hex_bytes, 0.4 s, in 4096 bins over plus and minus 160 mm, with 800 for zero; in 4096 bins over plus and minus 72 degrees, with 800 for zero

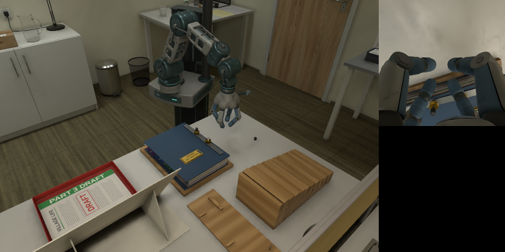R 155 721 1013, 0 100 0, -47 0 -88, 34, tips 0 -26 157, 26 0 157, 0 26 157, -26 0 157. Base. Camera 1597, 0 59 81, 100 1 0

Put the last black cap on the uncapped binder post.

B385BE924800800800CA2800800800800800800800800800800800800800800800
